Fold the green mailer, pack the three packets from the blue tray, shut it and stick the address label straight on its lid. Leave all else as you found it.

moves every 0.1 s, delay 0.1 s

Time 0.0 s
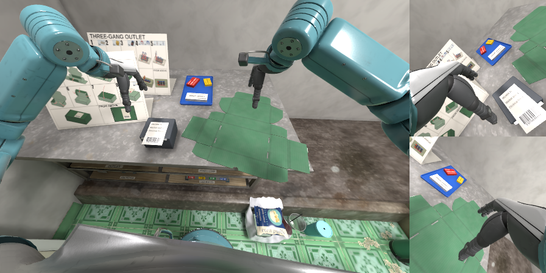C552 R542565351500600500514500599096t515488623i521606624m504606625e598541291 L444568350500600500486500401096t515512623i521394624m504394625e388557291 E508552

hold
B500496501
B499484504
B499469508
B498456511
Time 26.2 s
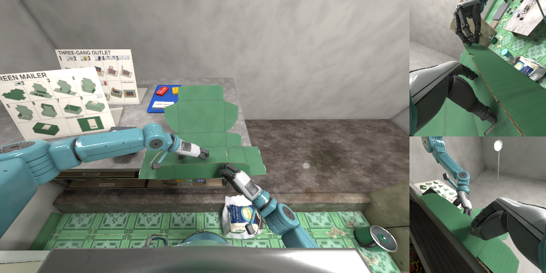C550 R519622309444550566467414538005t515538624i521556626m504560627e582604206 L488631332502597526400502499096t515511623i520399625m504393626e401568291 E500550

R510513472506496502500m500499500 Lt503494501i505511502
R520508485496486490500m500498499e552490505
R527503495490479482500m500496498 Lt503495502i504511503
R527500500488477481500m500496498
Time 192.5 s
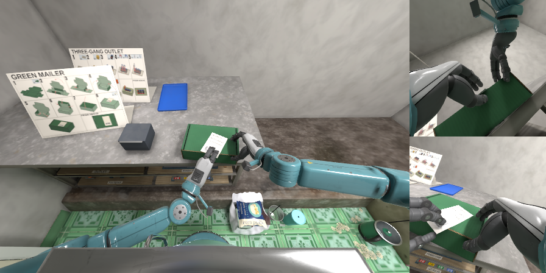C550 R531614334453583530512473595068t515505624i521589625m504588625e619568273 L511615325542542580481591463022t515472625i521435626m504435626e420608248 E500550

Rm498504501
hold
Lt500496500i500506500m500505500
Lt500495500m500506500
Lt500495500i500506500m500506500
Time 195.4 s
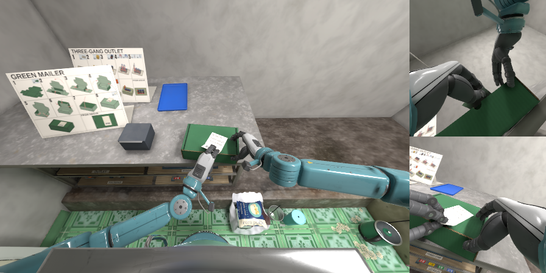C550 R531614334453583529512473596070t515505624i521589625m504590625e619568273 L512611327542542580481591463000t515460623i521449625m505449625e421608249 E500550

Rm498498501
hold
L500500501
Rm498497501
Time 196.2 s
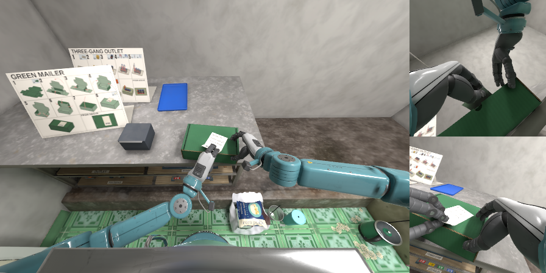C550 R531614334453583529511473596069t515505624i521589625m504590625e619568273 L512610327542542580481591463000t516460623i521449625m505449625e421608249 E500550

L501495503
Rm498497501 L501495504
L501495504
L501495504
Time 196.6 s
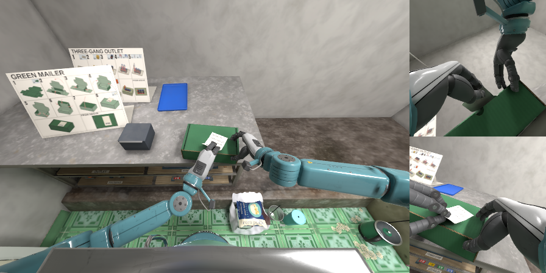C550 R531614334453583529511473595069t515505624i521589625m504590625e619568273 L513608328542542580480591463000t516459623i521448625m505449625e421608249 E500550

Rm499496500 L502495504
L502495504
L502495504t501492498i499509497m500504498
L501496503
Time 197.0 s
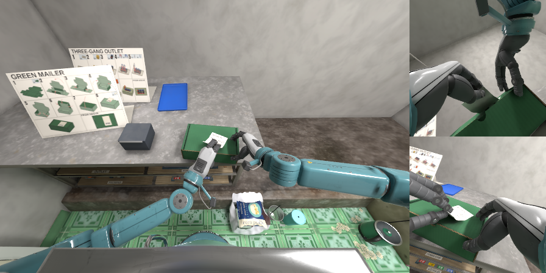C550 R531614334453583530511473595069t515505624i521589625m504589625e619568273 L513606329542542580481591463000t516459623i521448626m505449625e422608250 E500550

hold
hold
hold
L501501503
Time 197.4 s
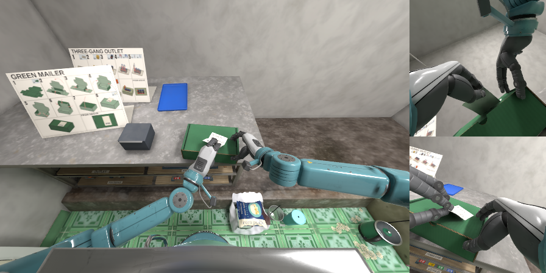C550 R531614334453583529511473595069t515505624i521589625m504589625e619568273 L513605329542542580481591463000t516460624i521449626m505449625e422609250 E500550

L501498503
L501496503
L501495503t500490496
L501494503
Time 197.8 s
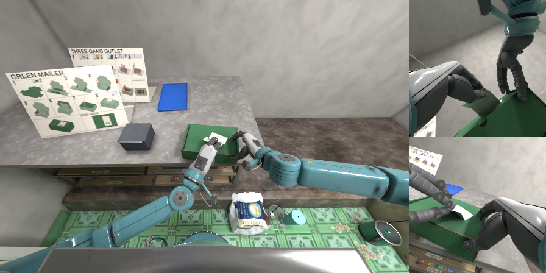C550 R531614334453583529511473595069t515505624i521589625m504589625e619568273 L514604330542542580480591463000t516460624i521450625m505449625e423608251 E500550

Rm498496501 L501494503
L501494502
L501494502
L501495502
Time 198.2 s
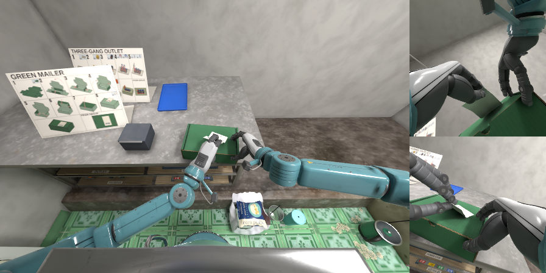C550 R531614334453583530511473595069t515505624i521589625m504589625e619568273 L514601331542542580480591463000t515460624i520449626m505449625e423608251 E500550

L501495503
L501495502
Rm498496500 L502495502
L502495503
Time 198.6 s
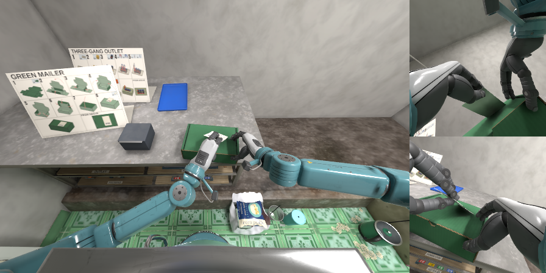C550 R531614334453583530511473595069t515505624i521589625m504589626e619568273 L514599332542542580481591463000t515460624i520449626m505449625e424608252 E500550

L501495503
L500496502
hold
hold
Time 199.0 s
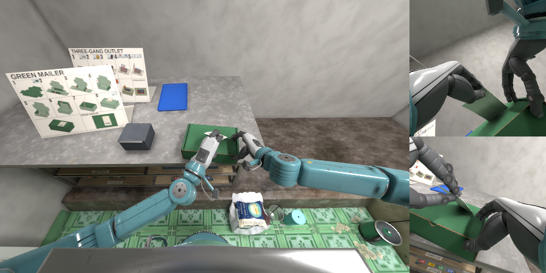C550 R531614334453583530511473595069t515505624i521589625m504589625e619568273 L515597333542542580481591463000t515460624i520449626m505449625e424608253 E500550

hold
R501504496509500499500 L499495503
R500502493519500497500 L498489505
R500500494515500498500 L498486505
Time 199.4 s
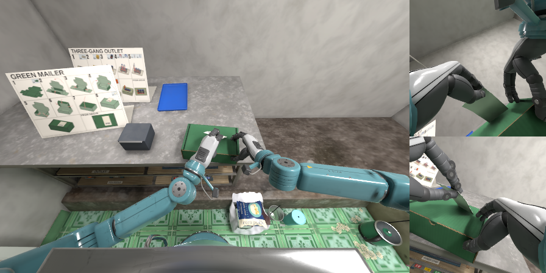C551 R531615333454581537511464593068t515505624i521589625m503587626e619570271 L514595333542542580481591463000t515460624i520449626m505449625e424608253 E500550

Rm501501500 L498487504
R500500505m502503500 L498492503
R501500510
R502500512 L500500500
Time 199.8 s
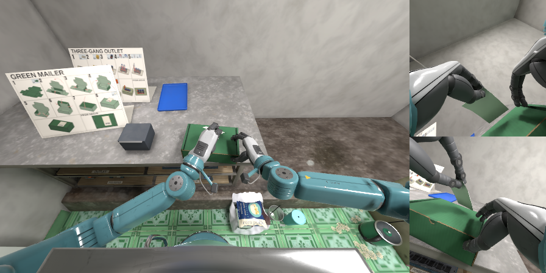C551 R531614334455577544510455589069t515505624i521589625m503587626e618573268 L514591335542542580481591463000t515460624i520449626m505449625e423607256 E500550

R502500513
R501500513m500501500
R501500512
R501500508t500501501e499497505
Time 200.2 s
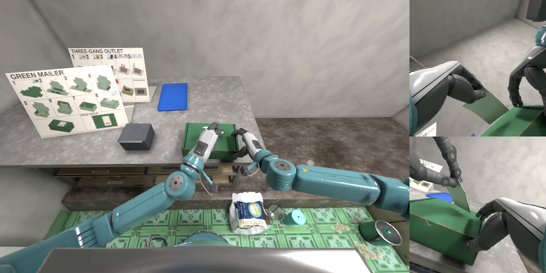C550 R532614339455578544510455589070t515504624i521589625m504588626e618573270 L514591335542542580481591463000t515460624i520449626m505449625e423607256 E500550

Re499497503
hold
hold
hold
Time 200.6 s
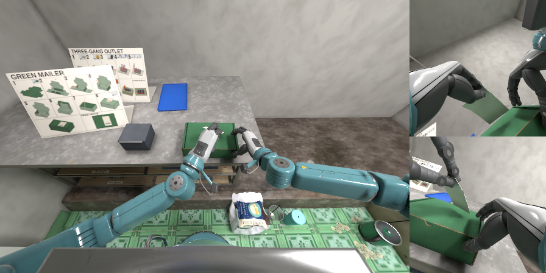C550 R532615340455578544510455589070t515504625i521589625m504589626e617572271 L514591335542542580481591463000t515460624i520449626m505449625e423607256 E500550

hold
R503487495t500498500i500493501m500494500
R506474491500499499500i500488501m500489500
R509468499501494496500i500488500m500488500
R509470510501487491500t500497500i500490500m500488500 L500500501500499500500
